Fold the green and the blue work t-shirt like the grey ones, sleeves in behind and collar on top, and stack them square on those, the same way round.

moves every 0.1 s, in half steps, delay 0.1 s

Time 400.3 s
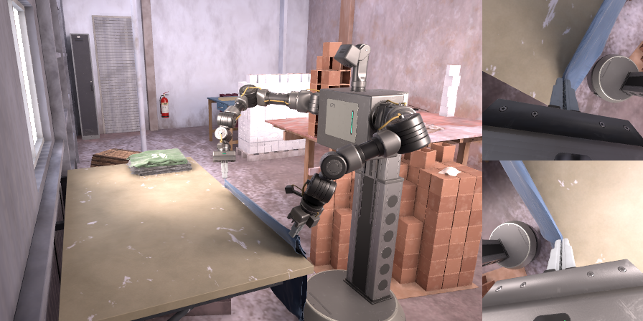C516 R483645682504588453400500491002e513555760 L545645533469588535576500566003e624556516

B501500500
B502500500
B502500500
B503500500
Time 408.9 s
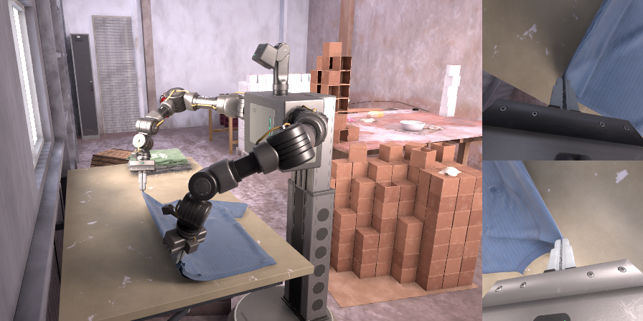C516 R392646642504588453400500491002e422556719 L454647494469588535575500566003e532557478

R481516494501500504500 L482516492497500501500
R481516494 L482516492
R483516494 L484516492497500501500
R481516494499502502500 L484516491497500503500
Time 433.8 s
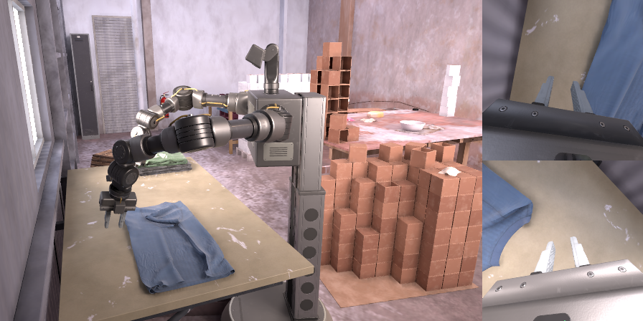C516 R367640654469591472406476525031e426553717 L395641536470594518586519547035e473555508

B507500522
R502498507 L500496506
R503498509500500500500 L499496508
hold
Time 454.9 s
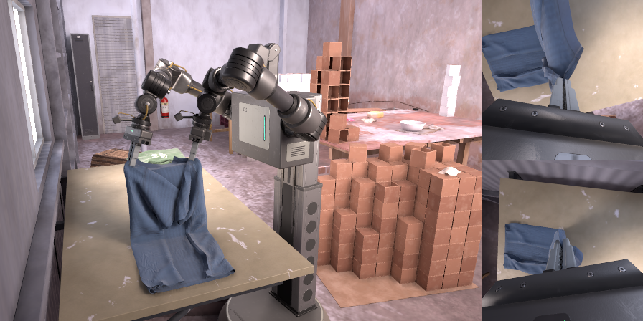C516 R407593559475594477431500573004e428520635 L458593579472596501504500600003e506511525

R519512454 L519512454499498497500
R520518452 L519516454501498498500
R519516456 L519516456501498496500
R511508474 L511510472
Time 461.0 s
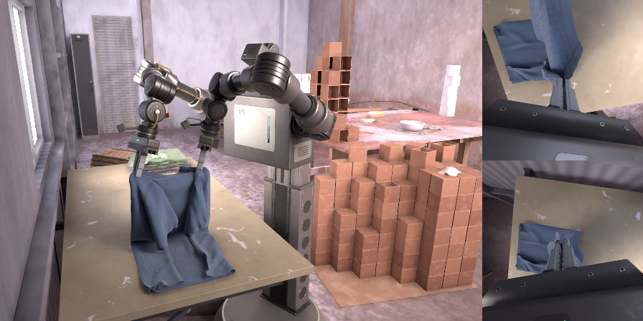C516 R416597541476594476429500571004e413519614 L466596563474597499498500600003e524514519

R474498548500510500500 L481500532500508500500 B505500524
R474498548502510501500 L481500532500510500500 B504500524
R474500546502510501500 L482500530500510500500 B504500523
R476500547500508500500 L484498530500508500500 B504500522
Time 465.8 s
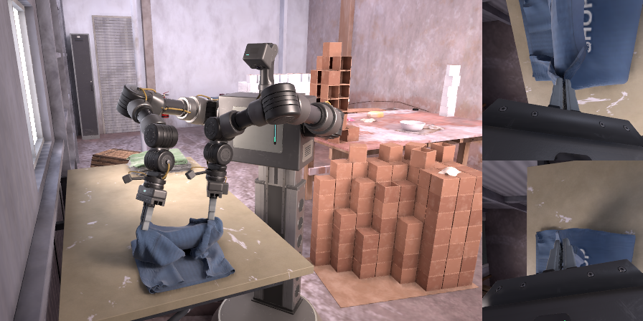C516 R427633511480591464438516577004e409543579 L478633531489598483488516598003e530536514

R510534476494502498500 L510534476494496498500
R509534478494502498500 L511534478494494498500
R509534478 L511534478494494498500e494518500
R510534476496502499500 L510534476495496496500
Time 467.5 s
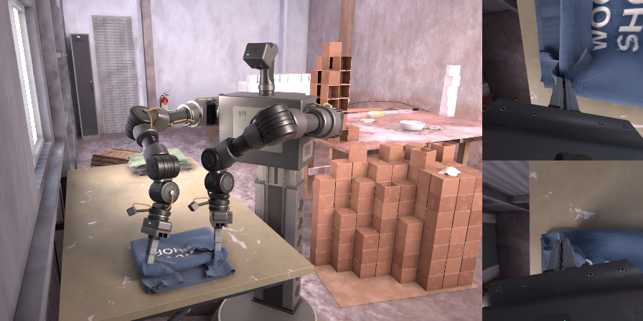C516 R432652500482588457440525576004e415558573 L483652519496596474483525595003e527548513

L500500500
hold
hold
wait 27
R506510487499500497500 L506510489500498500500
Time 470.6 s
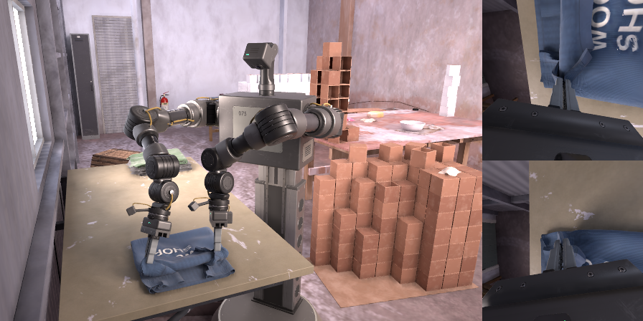C516 R432652500482588457440525576004e414558573 L483652519496596474483525595003e527548513

R511520478 L509520480
R511520478 L509520478
R508514482500500500510 L511514480499500502510
R507508485500500500508 L509508486497500501509
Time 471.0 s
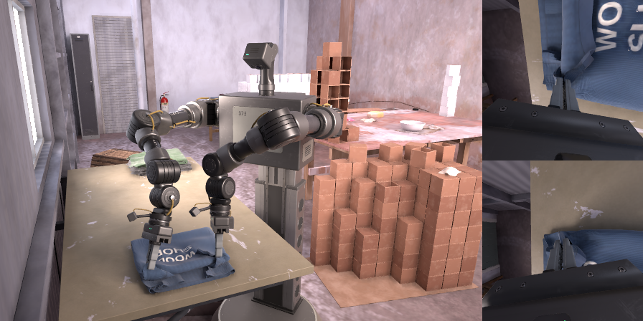C516 R434656495483589457440525576004e418562571 L485656515496596474482525595003e530551510

R506504487500500500520 L506504489498500499521
R504504487 L504504487
R505504485500500500516 L505504485500500500516
R509504480 L505506478
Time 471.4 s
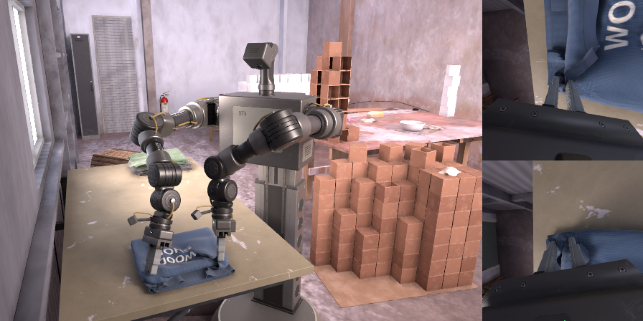C516 R435657492483589457440525576028e421563569 L486657512496596473482526595028e531552509

R512504477 L506504475
R513504475 L506504470
R514504471 L507504466
R513504468 L507504466
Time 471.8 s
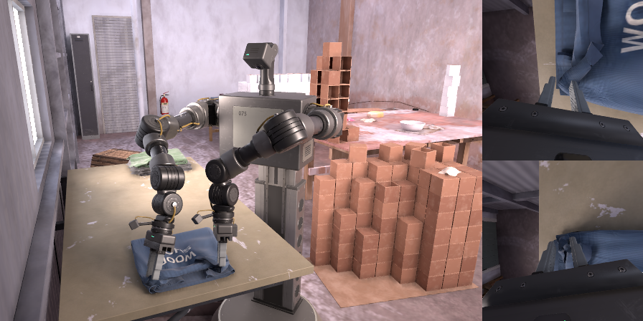C516 R438658487483589457440525576028e428566566 L487658505496596473482526595028e535553507

R513502468 L507502466
R513500468 L509500467e523508487
R513500468 L509500467e526514485
R514498469 L510498470e523512487
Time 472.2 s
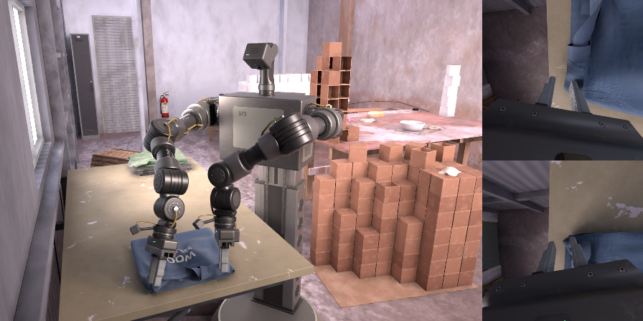C516 R441658480483589457440525576028e436569562 L489658498496596473482526595028e539555505

R512492470 L512492470e520496490
R511472474 L514474475e522482490
R508456482500500500503 L516454484500498500503e526466492
R502448494497498501500 L511448497499496502500e518464496
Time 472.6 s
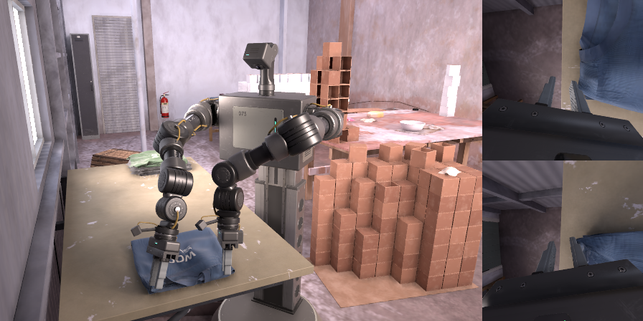C516 R443653474483589457440525576028e443568560 L492653493496596473482525595028e544551503

R498450506497494501505 L508450509499492502504e511466499
R494454511499492502500 L504454514499490502500e503470503
R494456511499492502500 L502454513499488502503e503466505
R497454509499494502500 L502456513499488502500
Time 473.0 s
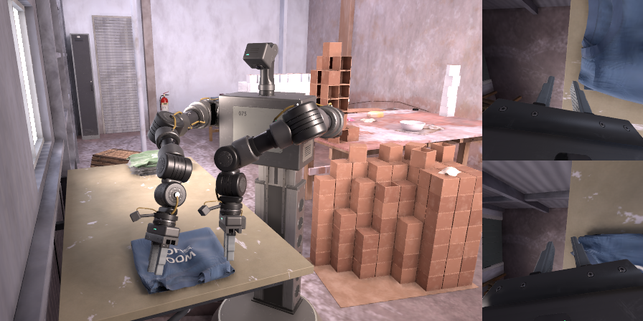C516 R442642476484588455436525572033e437559562 L493642495496596473475526593035e546544503

R497456509499494502500 L503458511499490502500
R498474506 L501474509
R499490502500498500503 L501490503
L500500500500500500500
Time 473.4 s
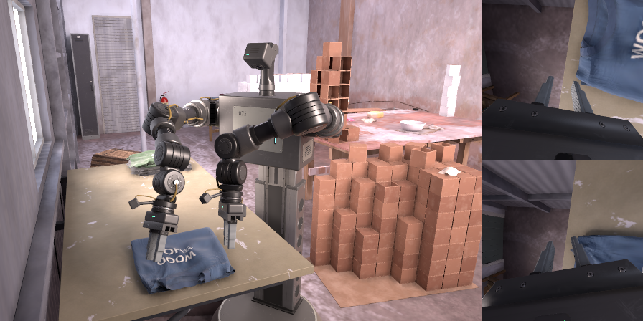C516 R442636477484588454433525570033e434554563 L493636497497596472470526592035e547539504

L501502498
hold
hold
hold
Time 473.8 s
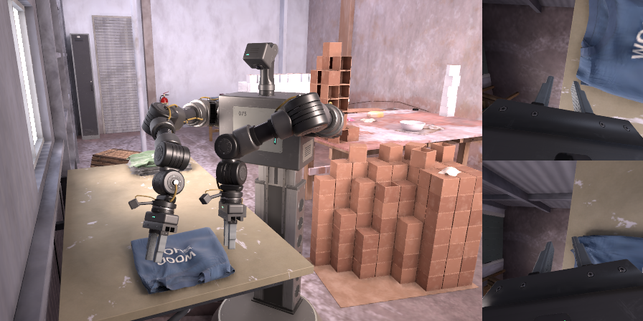C516 R442636477485588455433525570036e434554563 L494636496497596472470526592035e547540504

hold
R499500502501490503500 L500500506500486506503
R498500506503480505503 L501500511502474513504
R495500509502476507500 L500500513503470516500
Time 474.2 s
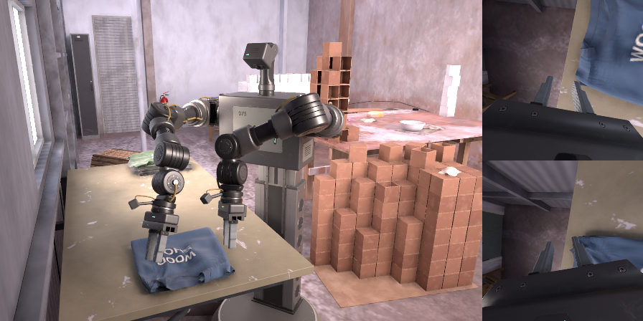C516 R442636477486588454428523566039e433553564 L494637497495596472460524589039e548540503

R495500509500476506500 L500500513503468516500
R497500509501476504500 L499500515502468513500
R495500509503476505505 L498498512502470513504
R496500507502474507500 L500498513501470515500
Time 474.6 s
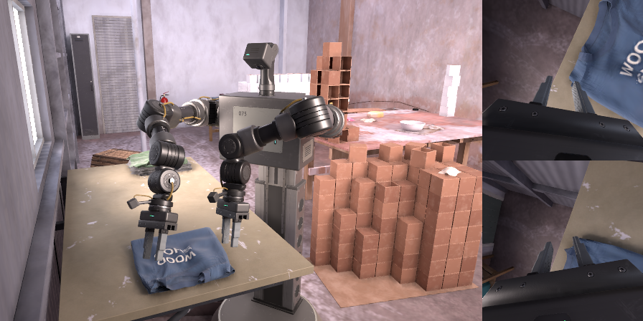C516 R441637479491588453416519552044e428551566 L493636500491596472439517577043e550542502

R497498508502476507500 L502500513503468516500
R497498509503476505500e489482509 L500500513503468516500
R497500508501476504504e489486507 L501500511501470515505
R495500509500476506500 L500500513502470513500
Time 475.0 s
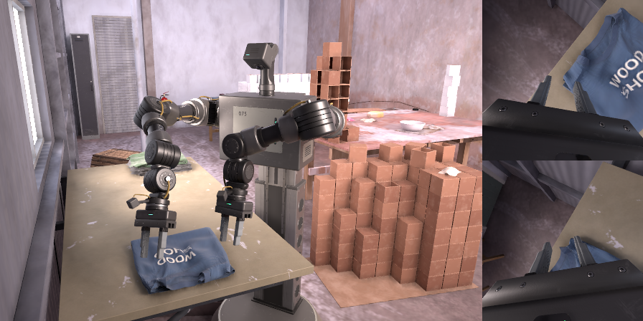C516 R440636481496588453407514535048e426549567 L494636503486595471420507560048e552544501

R495500509502476507500 L500500513504470514500
R495500509503476505500 L500498513503470516500
R497500508501476504503 L501500511501468515500e495498503
R497504508499476502500 L499506510499468510500e473488512
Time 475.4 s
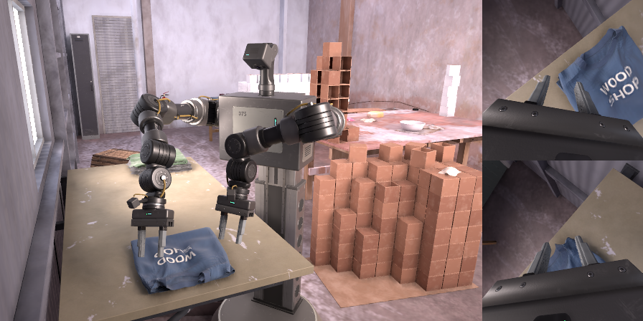C516 R439636482500588453402510517051e423547569 L494636505483593469408496540048e552545500

R497510508498476499500 L499510510494466504503e453480522
R495514509499476497500e475516513 L497512509492466504500e448488525
R495514509499476497500 L497512509492466504504e447492527
R498512506499476497500 L499512508492464504500e441488533
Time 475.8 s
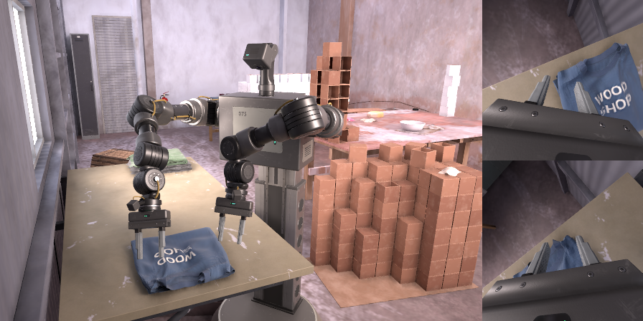C516 R438639484510588453401511499051e418550572 L493639508488591461401494515048e542542505

R500512506499476497500 L502512507492464504500e442486536
R499512508499478497500e480520510 L501512509492466504500e447498533
R497512509499476497503e479524512 L499512510492466504505e449500534
R495512509499476497500 L499512508492464504500e447494539
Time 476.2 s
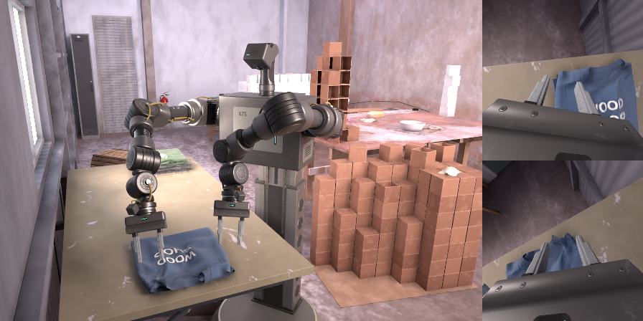C516 R438642486520587455403512481051e415553573 L493642509497588454401491489053e530540513

R495514509499476497500 L501512509492464504500e448492542
R499512508499476497500 L501512511494466504500e457506534
R499510508499478497500 L501510511494468504500
R501506504499486497500 L501508504496480501500
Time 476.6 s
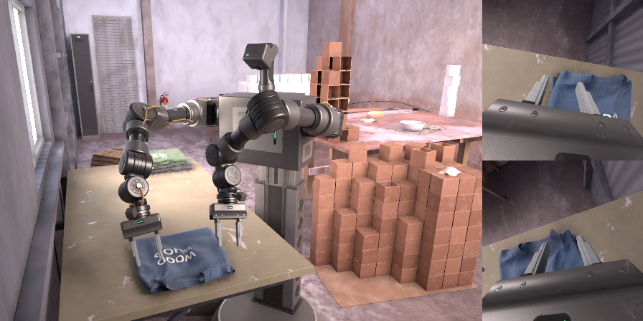C516 R437644488529586459408514463054e413556574 L493644511507586450408486464053e520541520

L499504502498494499500
R500500500 L502500501
hold
hold
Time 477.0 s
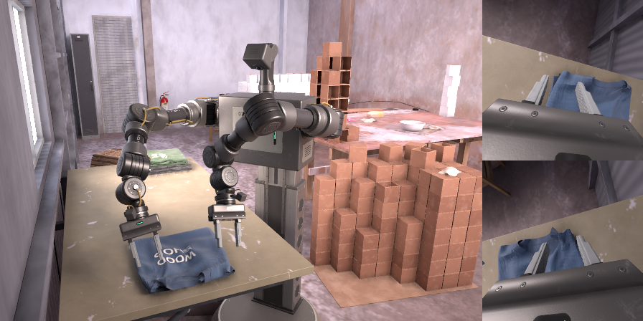C516 R437645488531586459409514462054e413556574 L493645511509586449409486462053e519542521

hold
R498518506 L495518503
R497534509 L490534505502500501500
R494542511499500502500 L487540506
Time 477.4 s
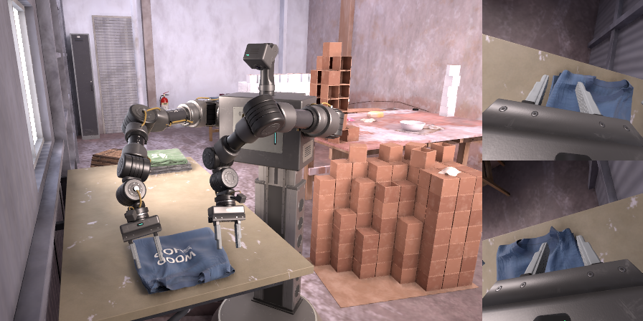C516 R437649489531586459409514462054e412559575 L492649512508586450409486462053e518545521

R493538508 L487538506
R497534508 L494532504
R499526504 L499528502
R502524501e501528504 L500526500
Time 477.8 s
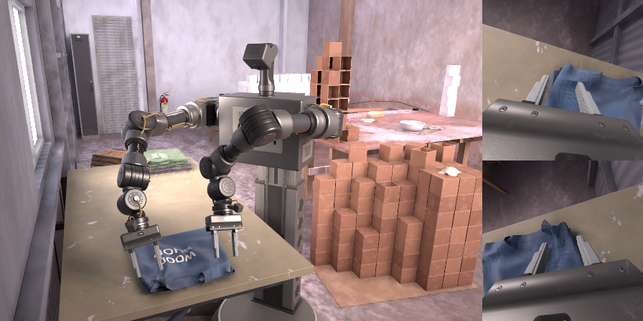C516 R436656490530586459409513462054e412564575 L491656513508586450409487462053e516552522

R501524498 L499524502
R498526499 L499524502
R500524500 L500524500
R502516501 L503514499
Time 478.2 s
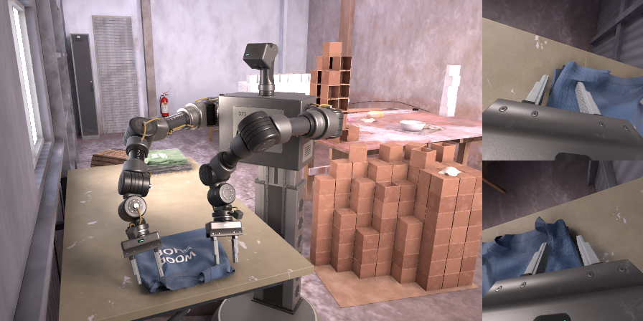C516 R436662490530586459409513462054e413569575 L490661513508586450409487462053e515557522

L502504501
hold
hold
R499500502 L500502500
R499502502499500497500 L500504500
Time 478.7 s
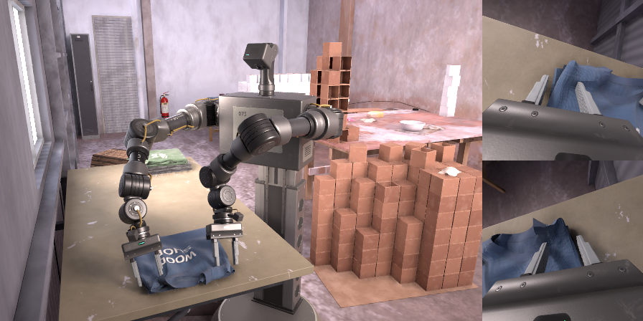C516 R436662490530586459409513462054e413570575 L491662513508586450409486462053e515557522

R500504500 L500504500
R500508500 L500504500
R500508500 L502506501
R500508500 L502506501
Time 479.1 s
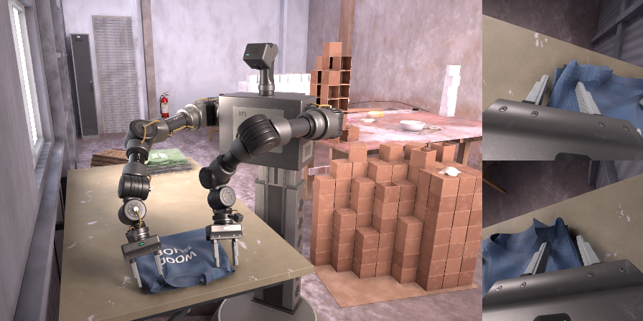C516 R436663490531585458409514462054e413571575 L491663513508586450409486462053e515558522

R500508500 L500504500
R502508501 L500504500498500499500
L500504500
L500504500
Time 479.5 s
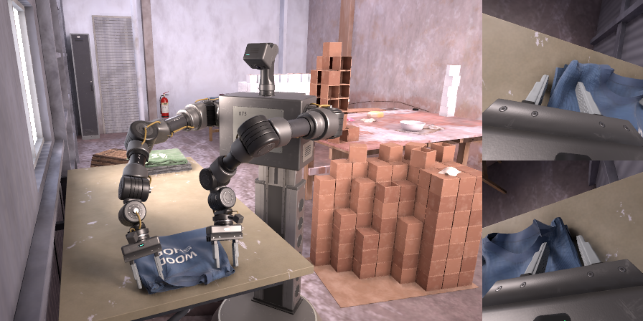C516 R436664490531585458409514462054e413572575 L491664513508586449409486462053e515559523

hold
R500508500 L500504500
L500506500
hold
R502508501503500499495 L499506497502500501495
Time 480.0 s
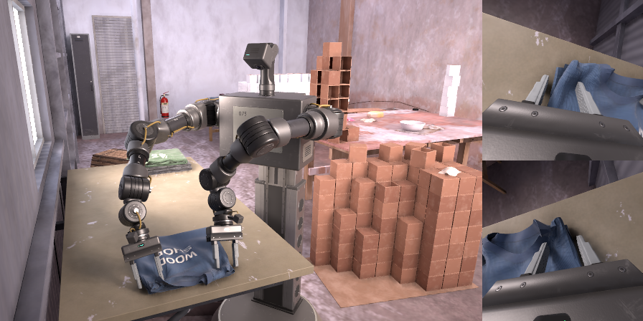C516 R436664490531585458409514462054e413572575 L491664513508585448409486462053e514559523

R504510501503500497500 L497506497501500503500
R505510504503500497489 L495506496499500504490
R509508505504500495500 L495506496498500506500
R508508503504500495494 L495506496498500506494
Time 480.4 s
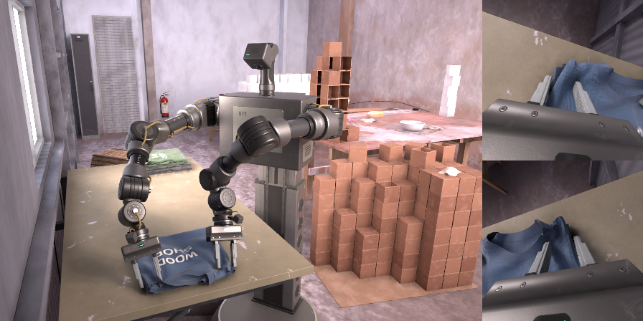C516 R436664490532585458409516462043e413572575 L490664513507585448409484462044e515560523

R508510503504500495500 L493506496
R508508503504500495494 L493506496501500504494
R509510503504498495500 L491506495500500506500
R508508501502498494494 L495504496498500506494
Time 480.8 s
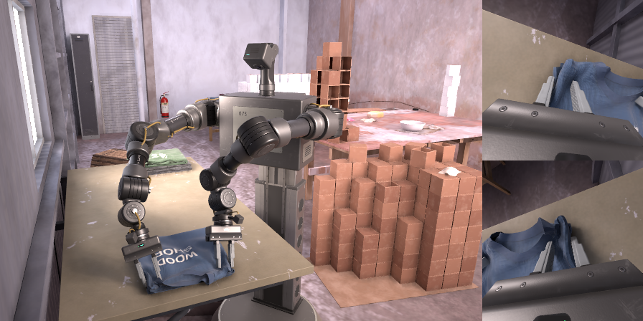C516 R437664491535585460409520463032e413573575 L489664513504585447410481462033e515560522

R508508501 L493506496498500506500
R506510502503500497494 L495506496499500504494
R508508503504500495500 L493506496499500504500
R506508502504500495494 L495506496499500504494
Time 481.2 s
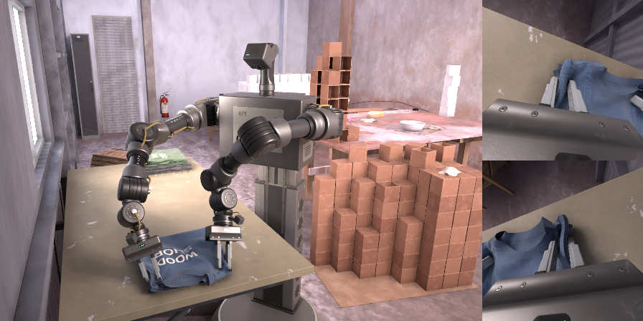C516 R439664491538584461410523462021e413574575 L488664512501584446410477462022e515560522

R506510502 L495504496499500504500
R506510502503500497494 L495506496501500504494
R506508502504500495500 L493506496501500504500
R506510502503500497495 L493506496499500504496
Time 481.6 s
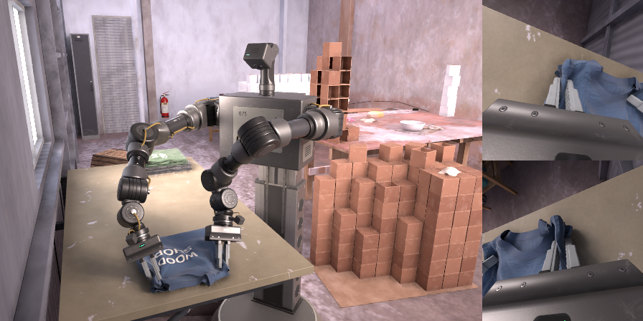C516 R440664492541583462411527463012e413574575 L487664512499583445411474462012e515560522

R506510502501500496500 L493506496499500504500
R506508502502500494495 L495506496499500504500
R508508503504498495495 L496506494498500506500
L496506494
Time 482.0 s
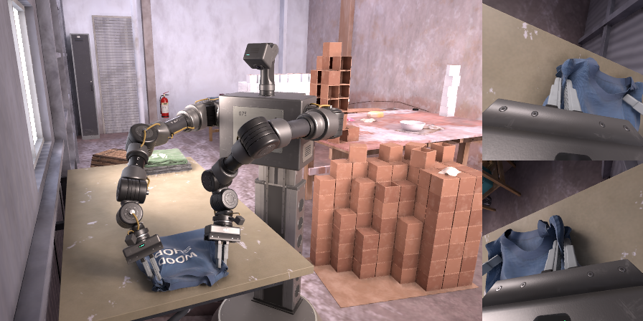C516 R440664492543582463412530463007e413575575 L486664511496582443412470463008e515560522

R506508502503500499500 L497506497
hold
R502510501
L499506497502500501500
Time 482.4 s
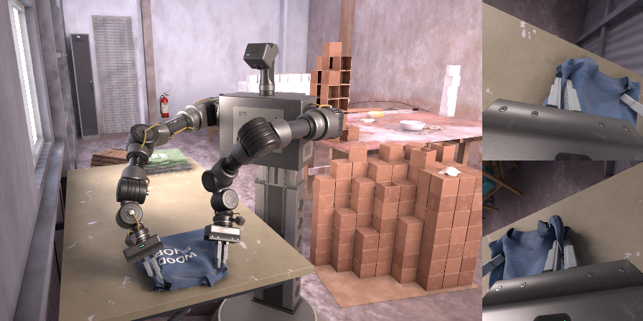C516 R441664492544582463412531463007e413575575 L486664511495582443412469463008e515560522

hold
hold
hold
R504508501 L497506497
R504508501504498501500 L497504495502502501500e510508489
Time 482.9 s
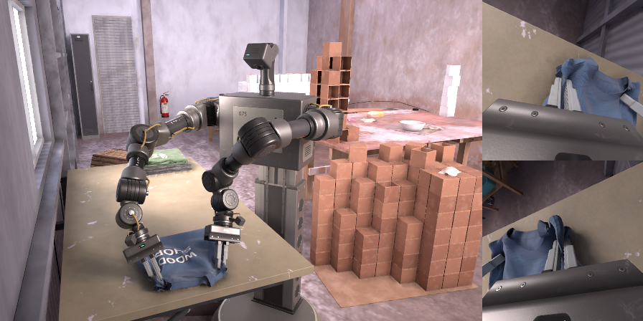C516 R441664492544582463412531463007e413575575 L485664511495582443413469463008e515560522

R504506501 Le511508487
R504502499 L499500496
R502490501 L499488497501500498500
R501476503 L498474499
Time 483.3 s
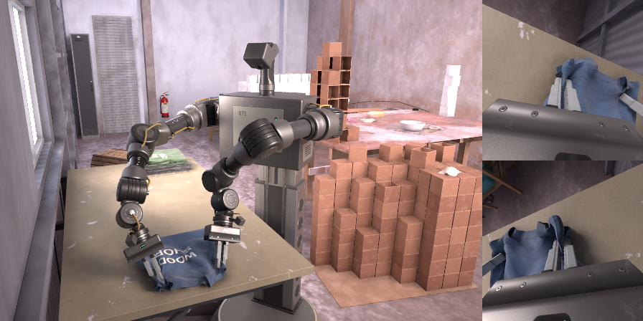C516 R441663492544583465412531463007e414574575 L485663511495583444412469463007e517560521

R499466502 L499464502
R499466504 L499464504
R498464506 L499464504
R498464506 L498466506
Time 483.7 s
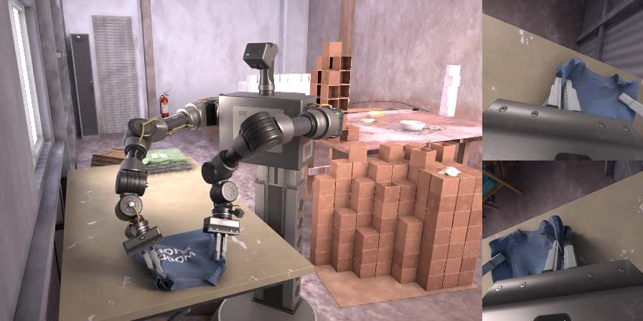C516 R441655493544583465412531463007e411568576 L485655511495583444412470463007e517554520

R498464506 L497466508
R497466508 L497466508
R497466508 L497466508
R497466508 L497466508e496464511
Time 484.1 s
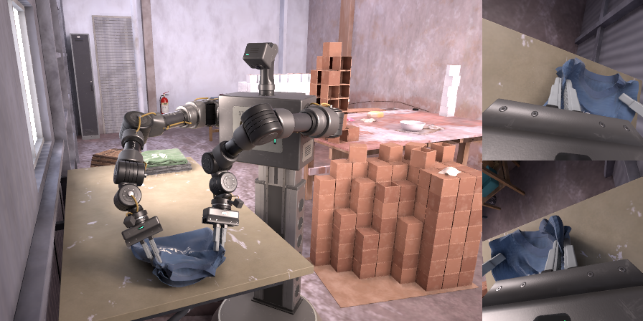C516 R441648495544583465412531463007e408562578 L484647513495583444412470463007e518548521

R497464508 L498466506e495458515
R497468508 L498468506
R499480504 L498480506
hold
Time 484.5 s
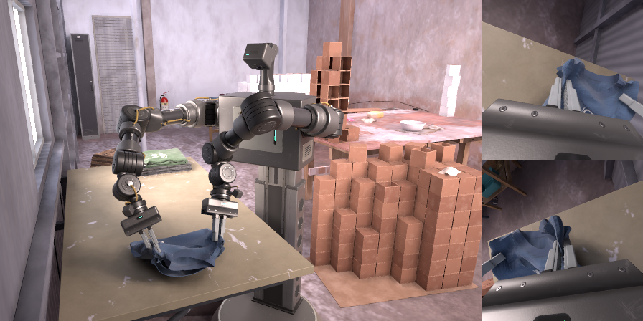C516 R440641496544583465412531463007e406558580 L484641514495583444412469463007e517541523

hold
hold
L500500500
hold
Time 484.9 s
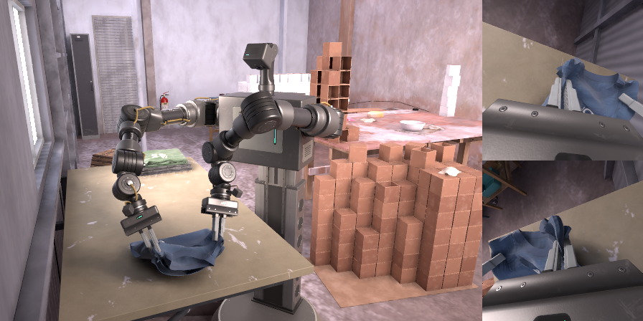C516 R440642496544583465412531463007e406558580 L484641514495583444412470463007e517541523

hold
hold
hold
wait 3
R496480507 L497482508e492474516
